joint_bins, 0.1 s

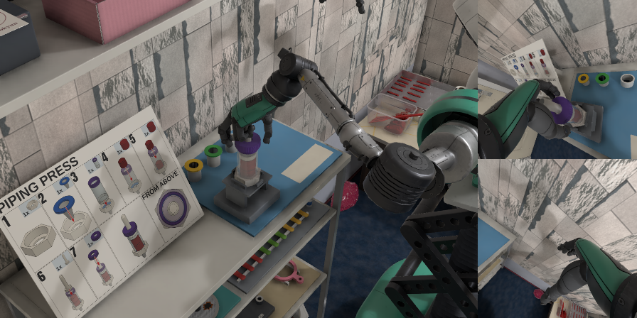R joints 120 38 -74 100 -101 98 -120, 513 -97 325, 0 0 -100, 100 0 0, 96, tips 15 -12 123, 21 106 124, 4 106 125, -13 107 122, -28 104 102. L joints 7 106 16 118 77 -81 70, 468 404 205, -1 -1 -100, -79 -61 1, 69, tips 15 -5 124, 24 -88 125, 7 -88 125, -10 -41 65, -21 -39 59. Torso joints 220. Camera -134 1256 1051, 45 -61 -66, -81 -59 -1

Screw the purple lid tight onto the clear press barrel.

128 128 128 128 128 128 128 255 128 128 128 128 128 128 128 128 128 128 128 128 128 128 128 112 148 136 118 142 115 167 182 128 128 128 128 128 128 128 128 128 128 128 128 128 128 128 128
